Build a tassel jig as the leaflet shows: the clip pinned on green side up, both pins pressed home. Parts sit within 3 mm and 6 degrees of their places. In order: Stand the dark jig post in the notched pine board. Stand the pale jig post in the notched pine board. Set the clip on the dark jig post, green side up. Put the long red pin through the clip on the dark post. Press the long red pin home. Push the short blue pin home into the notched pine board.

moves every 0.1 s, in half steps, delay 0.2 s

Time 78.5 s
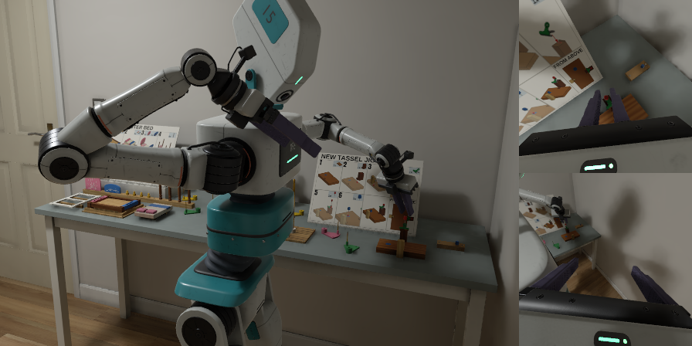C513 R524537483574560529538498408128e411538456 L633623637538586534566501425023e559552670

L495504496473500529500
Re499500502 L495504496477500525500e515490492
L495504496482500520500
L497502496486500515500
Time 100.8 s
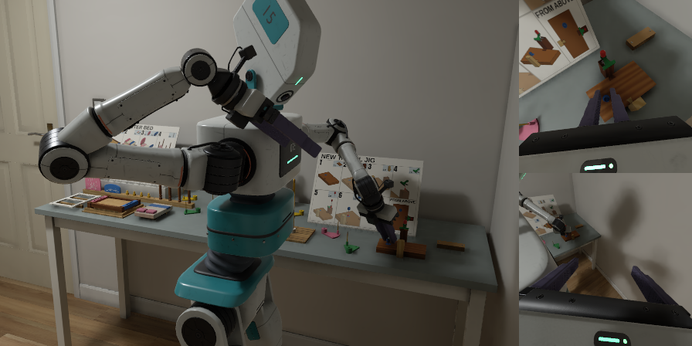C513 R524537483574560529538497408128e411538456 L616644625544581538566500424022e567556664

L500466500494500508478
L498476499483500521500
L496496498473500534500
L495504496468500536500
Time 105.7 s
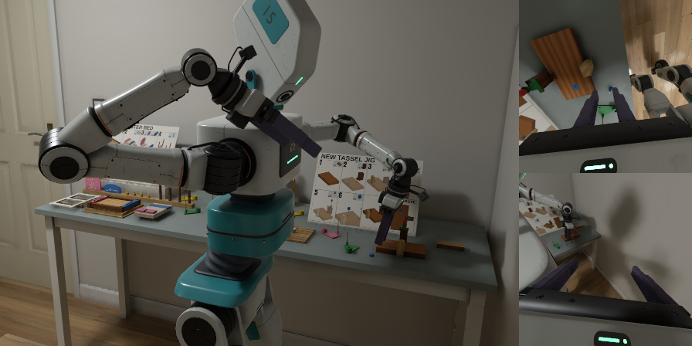C513 R524537483574560529538498408128e411537456 L602640608480597512449500414035e574551658

L495504491501520503500
L495504496502512501500
hold
hold
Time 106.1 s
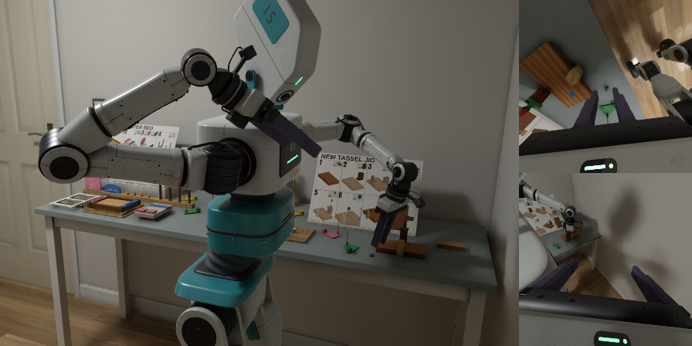C513 R524537483574560529538497408128e411537456 L600641605480596518431500428035e578551654

L500500500500500500500
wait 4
L496514500500510500500
L491528500500520500500
L491530500500520500500
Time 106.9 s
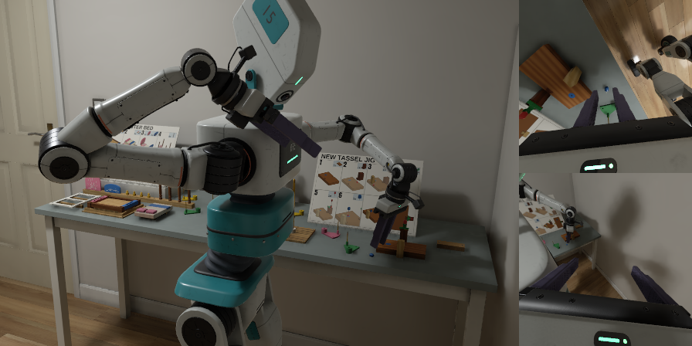C513 R524537483574560529538497408128e411537456 L600641605481596520429500430035e579551653

L495522502500514500500
L496520505500508500500
L496520505
L496520505
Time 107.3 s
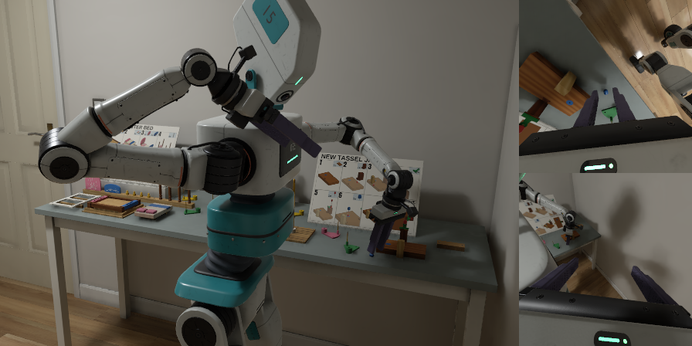C513 R524537483574560529538498408128e411537456 L598647605483596522421500439035e579553653

L496518505
L499514502
L500510500
hold
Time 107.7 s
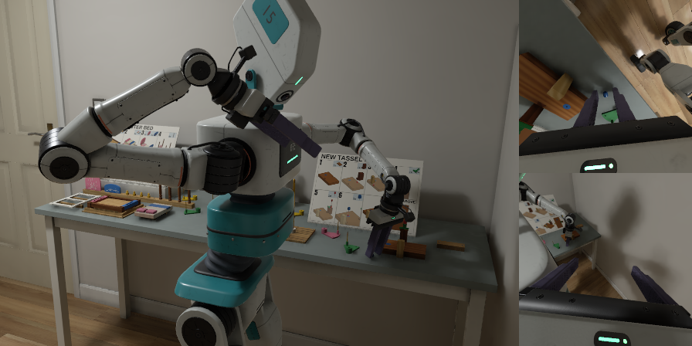C513 R524537483574560529538498408128e411537456 L597651606483596522420500440035e579555652

hold
L500500500500500500465
hold
hold
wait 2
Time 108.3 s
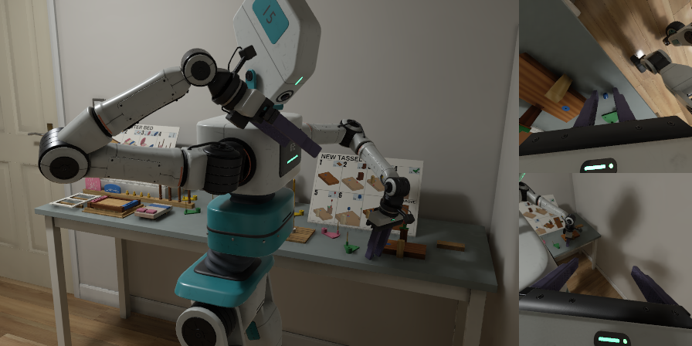C513 R524537483574560529538498408128e411537456 L597652606484596522420500440035e579555652

hold
hold
hold
hold
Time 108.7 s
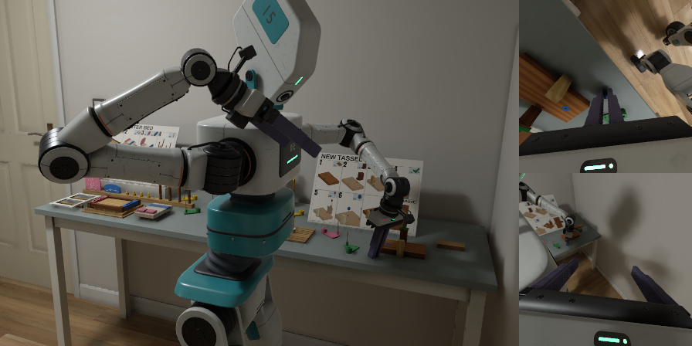C513 R524537483574560529538497408128e411537456 L597652606484596522420500440010e579555652

hold
L500494500
L500488500
L500484500
L500480500498500499500
L501464498494494495500
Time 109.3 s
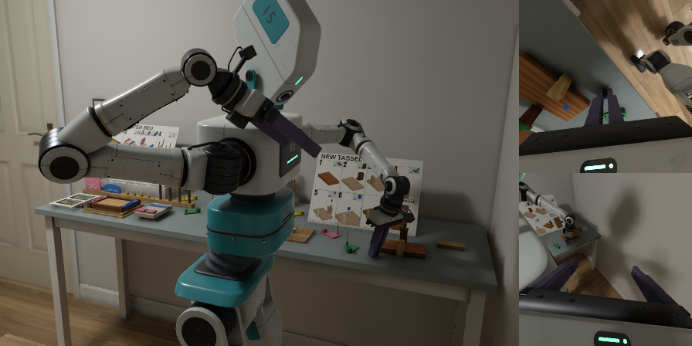C513 R524537483574560529538497408128e411537456 L597650606484596522420500440010e579554653

L502446496487486490500
L505432494478478481500
L506426492472472476500
L506428492471472473500
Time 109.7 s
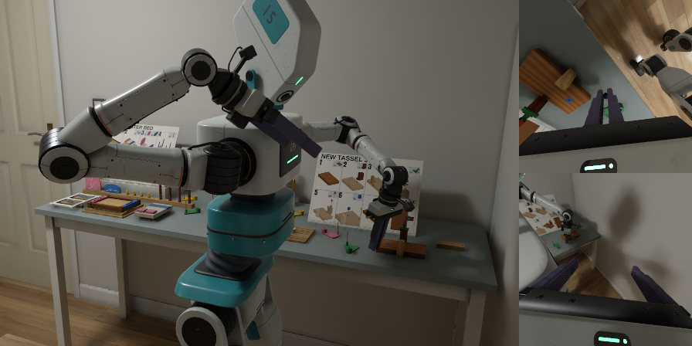C513 R524537483574560529538498408128e411537456 L597643605487598516423501437010e574552658

L508436493476476475500
L507446494483480479500
L506458496486484482500
L505470498491490487500
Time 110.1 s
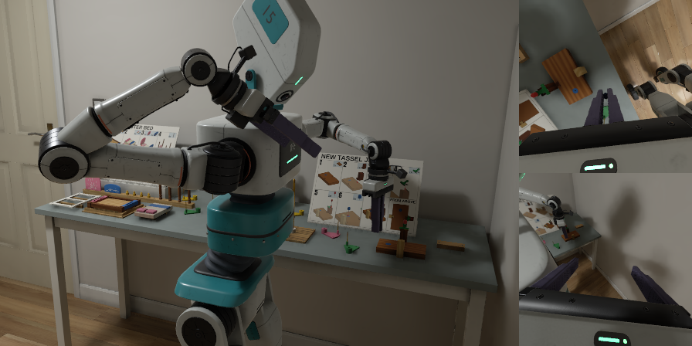C513 R524537483574560529538498408128e411537456 L599627604506600495437500422010e557551671

L504480497494494493500
L504490497497496496500
hold
hold
